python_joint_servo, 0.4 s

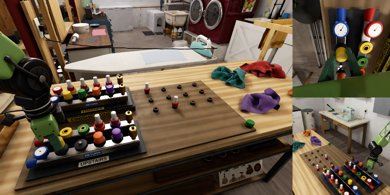R joints -14 19 129 0 32 45, 591 133 963, 0 0 -100, 51 86 0, 29. Torso joints 552. Base. Camera 459 -259 1367, 71 40 -59, 49 -87 0
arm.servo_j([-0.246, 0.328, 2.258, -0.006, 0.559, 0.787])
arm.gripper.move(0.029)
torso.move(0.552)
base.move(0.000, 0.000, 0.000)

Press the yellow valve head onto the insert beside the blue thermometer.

arm.servo_j([-0.246, 0.352, 2.275, -0.007, 0.519, 0.787])
arm.gripper.move(0.020)
